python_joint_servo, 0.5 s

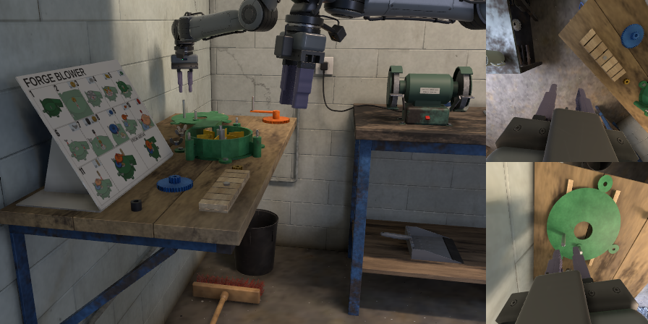R joints 12 14 54 70 29 -87 15, 296 -661 976, 0 0 -100, -99 15 0, 24. L joints -34 8 -7 134 11 -93 4, 261 240 1072, 12 1 -99, 9 -100 0, 39. Torso joints 701. Base. Camera 621 1059 1217, -29 -91 -29, -95 30 0
right.servo_j([0.204, 0.239, 0.934, 1.215, 0.510, -1.518, 0.256])
right.gripper.move(0.024)
left.servo_j([-0.592, 0.132, -0.116, 2.347, 0.193, -1.627, 0.067])
left.gripper.move(0.039)
torso.move(0.701)
base.move(0.000, 0.000, 0.000)

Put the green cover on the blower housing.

left.servo_j([-0.592, 0.130, -0.116, 2.346, 0.194, -1.626, 0.066])
base.move(0.000, -0.011, 0.000)
